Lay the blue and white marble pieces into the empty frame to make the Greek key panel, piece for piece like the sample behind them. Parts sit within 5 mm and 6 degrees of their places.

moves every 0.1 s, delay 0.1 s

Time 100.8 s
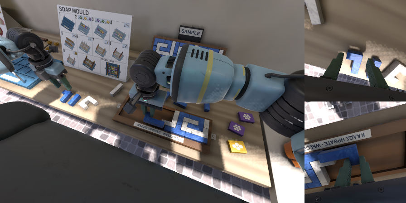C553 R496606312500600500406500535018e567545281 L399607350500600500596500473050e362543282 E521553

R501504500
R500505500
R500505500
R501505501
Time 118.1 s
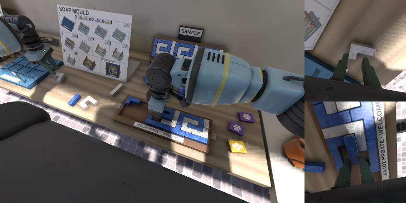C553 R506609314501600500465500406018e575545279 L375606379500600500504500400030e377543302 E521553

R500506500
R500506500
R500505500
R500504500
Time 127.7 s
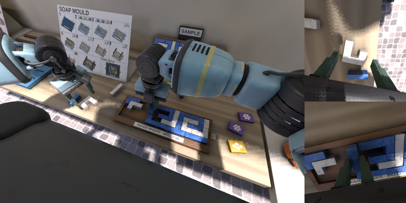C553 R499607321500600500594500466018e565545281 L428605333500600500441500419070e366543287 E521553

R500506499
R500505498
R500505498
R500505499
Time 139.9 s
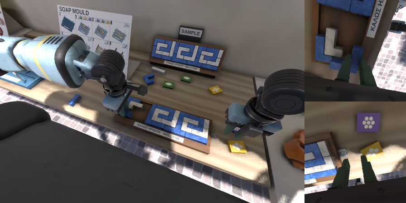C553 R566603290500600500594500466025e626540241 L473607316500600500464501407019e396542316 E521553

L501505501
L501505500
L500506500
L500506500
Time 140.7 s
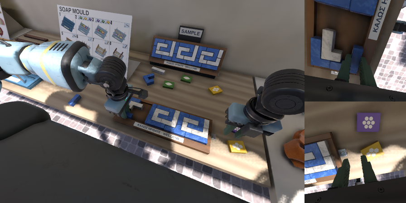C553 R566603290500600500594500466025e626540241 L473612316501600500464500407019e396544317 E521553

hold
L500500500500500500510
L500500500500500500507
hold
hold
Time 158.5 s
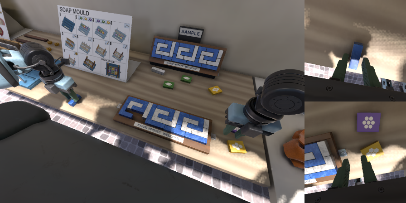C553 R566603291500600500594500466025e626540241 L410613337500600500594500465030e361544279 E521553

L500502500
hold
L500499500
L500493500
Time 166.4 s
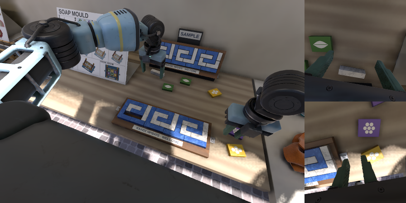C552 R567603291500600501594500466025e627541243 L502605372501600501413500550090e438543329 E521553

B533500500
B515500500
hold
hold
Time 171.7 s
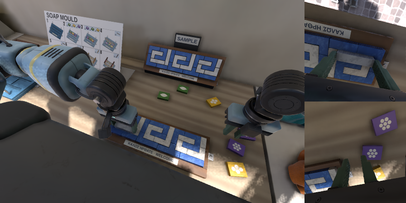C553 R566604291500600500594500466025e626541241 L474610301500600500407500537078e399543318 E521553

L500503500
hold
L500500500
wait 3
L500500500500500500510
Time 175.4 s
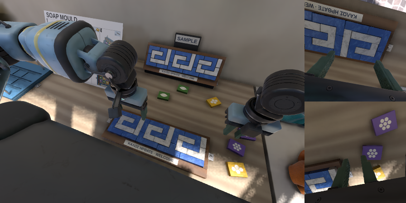C553 R566603291500600500594500466025e626540241 L482597308500600500407500537085e406536321 E521553

done
